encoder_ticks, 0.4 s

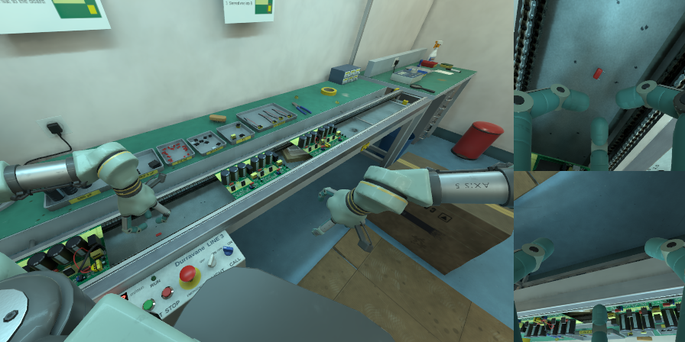R joints 104 25 -117 118 -127 62 169, 472 -24 127, 32 22 -92, -13 97 19, 100, tips 0 -58 147, 50 29 147, -50 29 147. L joints 83 94 -97 127 -128 96 -60, 278 474 82, 1 1 -100, 41 -91 0, 27, tips 0 26 133, 17 -10 133, -17 -10 133. Torso joints 287. Base. Head 22 42. Camera 83 55 602, 70 27 -67, 38 -93 2
3230,2334,715,3388,598,2759,3967,100,0,-58,147,50,29,147,-50,29,147,2994,3115,949,3498,591,3138,1362,27,0,26,133,17,-10,133,-17,-10,133,287,0,0,2048,2299,2527

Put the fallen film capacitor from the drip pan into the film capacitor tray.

3230,2334,715,3388,598,2758,3967,101,0,-58,147,51,28,147,-50,29,147,2985,3111,939,3493,589,3116,1372,10,0,15,129,6,-4,126,-6,-3,126,287,0,0,2048,2298,2527
